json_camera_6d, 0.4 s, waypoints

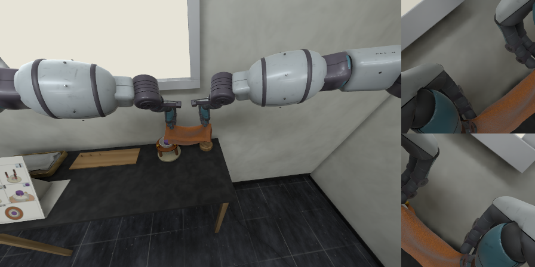R 22 -53 670, 0 74 67, -25 -65 72, 0, tips 22 52 151, 29 72 154, 6 69 153. L -142 -41 655, -1 74 67, -7 67 -74, 0, tips 23 -50 152, 29 -71 154, 6 -68 153. Base. Head -5 42. Camera 694, 0 -74 -67
{"right": {"position": [0.022, -0.053, 0.670], "rotation": [-0.968, 0.169, -0.188, -0.253, -0.650, 0.717], "gripper": 0.000, "thumb": [0.022, 0.052, 0.151], "index": [0.029, 0.072, 0.154], "middle": [0.006, 0.069, 0.153]}, "left": {"position": [-0.142, -0.041, 0.655], "rotation": [0.997, 0.051, -0.049, -0.071, 0.672, -0.737], "gripper": 0.000, "thumb": [0.023, -0.050, 0.152], "index": [0.029, -0.071, 0.154], "middle": [0.006, -0.068, 0.153]}, "base": [0.000, 0.000, 0.000], "head": [-0.087, 0.733]}

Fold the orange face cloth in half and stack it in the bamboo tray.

{"right": {"position": [0.022, -0.053, 0.670], "rotation": [-0.968, 0.169, -0.188, -0.253, -0.650, 0.716], "gripper": 0.000, "thumb": [0.024, 0.069, 0.144], "index": [0.029, 0.057, 0.148], "middle": [0.006, 0.066, 0.151]}, "left": {"position": [-0.142, -0.041, 0.655], "rotation": [0.998, 0.050, -0.048, -0.069, 0.670, -0.740], "gripper": 0.000, "thumb": [0.024, -0.070, 0.144], "index": [0.029, -0.056, 0.149], "middle": [0.006, -0.064, 0.151]}, "base": [0.000, 0.003, 0.000], "head": [-0.087, 0.733]}
